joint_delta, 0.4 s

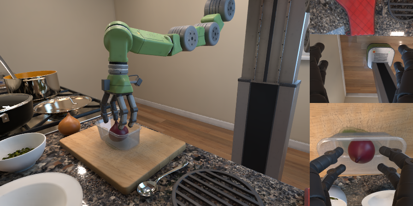R joints -1 49 25 25 144 111 54, 726 -191 92, 14 0 -99, -1 100 0, 63, tips 19 -39 146, 18 40 146, -18 39 146, -18 -40 146. L joints 16 35 79 1 114 155 -172, 589 346 261, 0 0 -100, 0 -100 0, 126, tips 18 74 147, 18 -74 147, -18 -74 147, -18 74 147. Torso joints 776. Camera 1026 292 334, -66 -68 -32, -71 71 -5

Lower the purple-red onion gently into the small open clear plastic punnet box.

R502410695515394686392501t500500500i500501500m500500500r500500500 L500500501500500500500500
